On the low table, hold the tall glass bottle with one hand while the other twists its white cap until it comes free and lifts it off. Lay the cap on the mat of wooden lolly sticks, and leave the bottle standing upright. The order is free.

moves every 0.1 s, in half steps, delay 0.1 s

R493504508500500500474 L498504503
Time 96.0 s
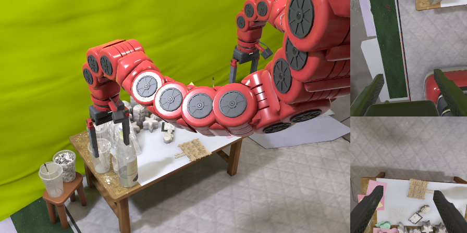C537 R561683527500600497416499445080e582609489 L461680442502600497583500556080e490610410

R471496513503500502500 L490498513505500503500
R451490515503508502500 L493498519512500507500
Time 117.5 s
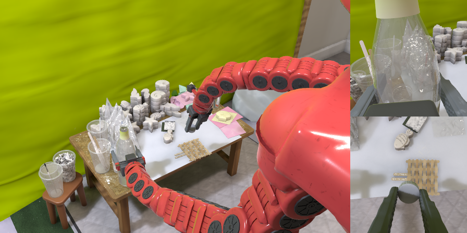C537 R522740536483594530591503542033e567651496 L457744513466524591594500535072e506709416

R525626533504502500500
R508620530 L496514507
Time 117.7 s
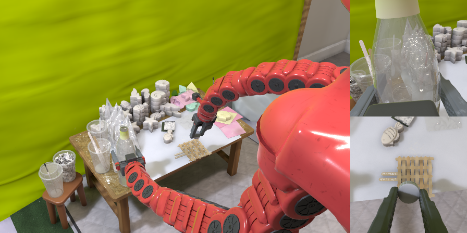C537 R527750539485593533591501541033e567657497 L457745513466525591594500535072e506708416

R496604526
R487588525
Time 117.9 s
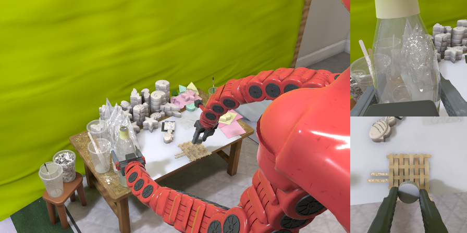C537 R529760542485593533592501540033e568665499 L457745513466525591594500535072e506708416

R487566522503500502500
R485546521
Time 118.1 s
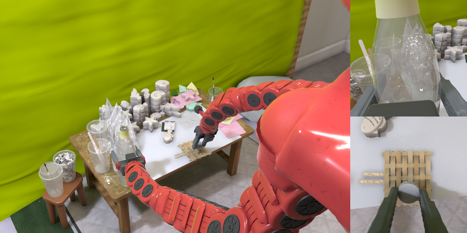C537 R529767543484593533592501540033e569675499 L457745513466526590594500535072e505708416

R486528520e492500498
hold
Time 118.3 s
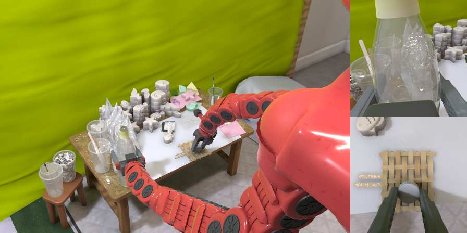C537 R529771544484593534591501540033e569681497 L457745513466526590594500535072e505708416

hold
hold
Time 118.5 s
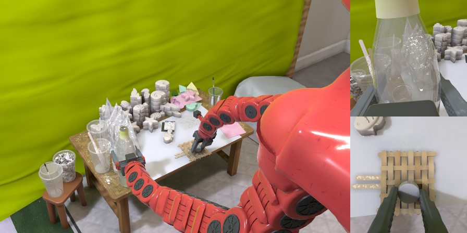C537 R528773545484593534592501540033e568683496 L457745513466526590594500535072e505708416

hold
hold
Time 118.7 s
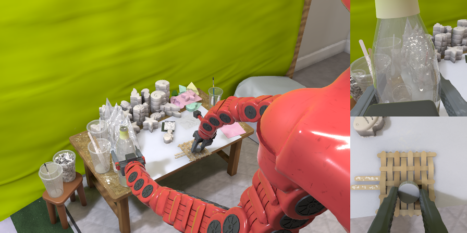C537 R528773545484592535592501540033e568683496 L457745513466526590594500535072e505708416

L496512507498500499500
hold
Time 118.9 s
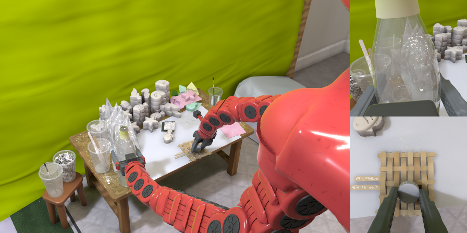C537 R528773545484592535592501540033e568683496 L457745513466526590594500535072e505708416

hold
hold
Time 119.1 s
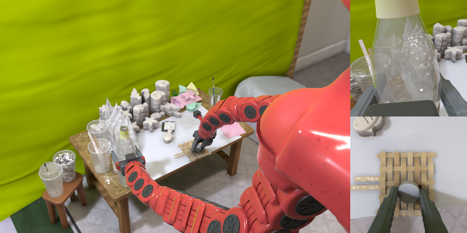C537 R528773545484592535592501540033e568683496 L457745513466526590594500535072e505708416

hold
hold
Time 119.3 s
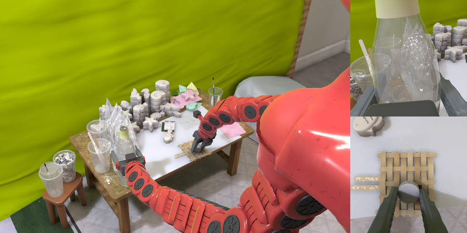C537 R528773545484592535592501540033e568683496 L457745513466526590594500535072e505708416

hold
hold
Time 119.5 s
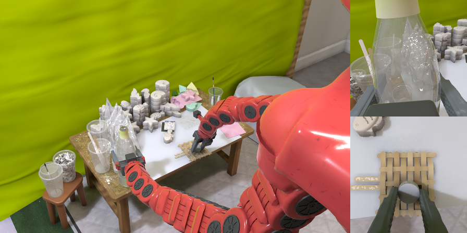C537 R528773545484592535592501540033e568683496 L457745513466526590594500535072e505708416

hold
R491504507499500502511 L496512507498500499510
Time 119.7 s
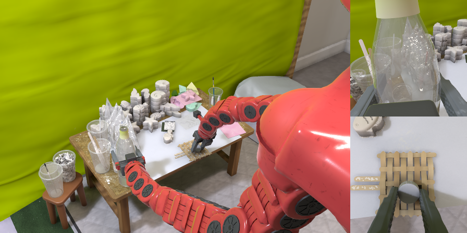C537 R528773545484592535592501540033e568683496 L457745513466526590594500535072e505708416

hold
hold
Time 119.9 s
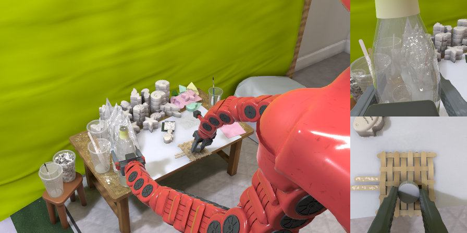C537 R528773545484592534592501540033e568683496 L456745513466526590594500535073e505708416

hold
R491502504500500500512 L498512503500500500500
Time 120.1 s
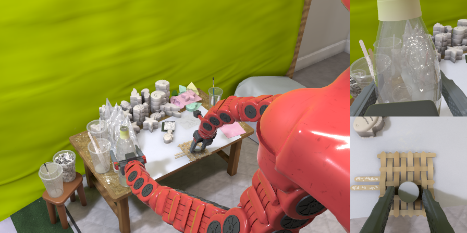C537 R528773545484592534592501540044e568683497 L456744513466526590594500535080e505707416

R493488500e502444513 L500502500503500499500
R497468498500500500524e502420520 L501490494
